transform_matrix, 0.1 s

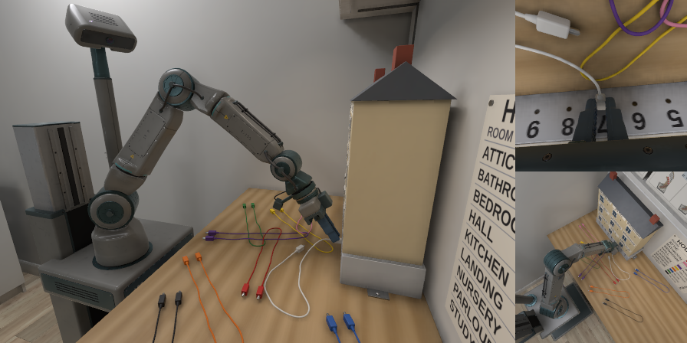R 670 115 924, 58 0 -81, 0 100 0, 11. Base. Camera 680 -521 1268, -31 91 -26, 95 32 -2
matrix: -0.813 -0.002 0.582 0.670 0.001 1.000 0.004 0.115 -0.582 0.004 -0.813 0.924; gripper: 0.011
base: 0.000 0.000 0.000

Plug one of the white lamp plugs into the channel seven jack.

matrix: -0.815 -0.002 0.580 0.668 0.000 1.000 0.005 0.115 -0.580 0.004 -0.815 0.925; gripper: 0.023
